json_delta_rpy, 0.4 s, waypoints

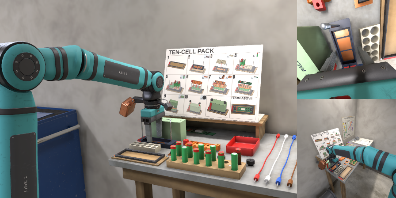R 583 288 33, 0 0 -100, -81 -59 0, 67. Base. Camera 140 -806 412, 36 91 -19, 92 -38 -7

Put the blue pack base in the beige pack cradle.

{"arm": {"position": {"x": 0.5, "y": 0.4, "z": -10.3}}, "base": {"forward": 0.2, "left": -0.1, "turn_left": 0.0}}
